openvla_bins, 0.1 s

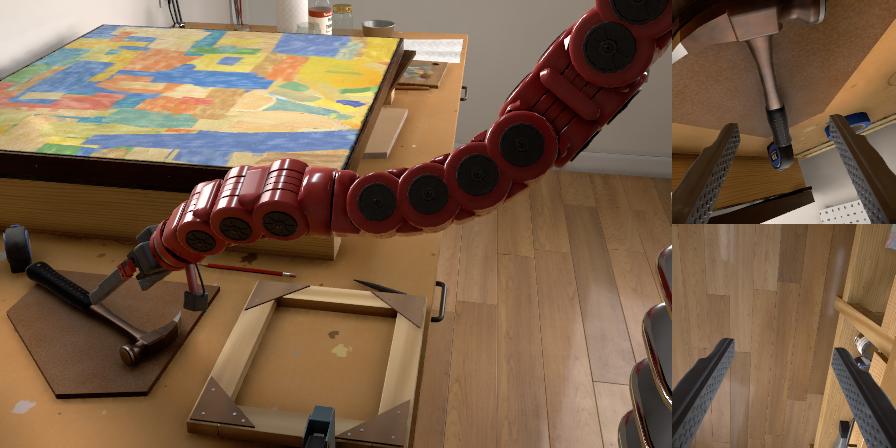R 492 -263 1342, 0 88 47, -98 -8 16, 80. L -309 95 1111, -64 44 63, -63 17 -76, 74. Camera 698, 0 -88 -47

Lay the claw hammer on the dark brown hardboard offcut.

128 128 128 128 128 128 255 132 121 123 128 129 128 255
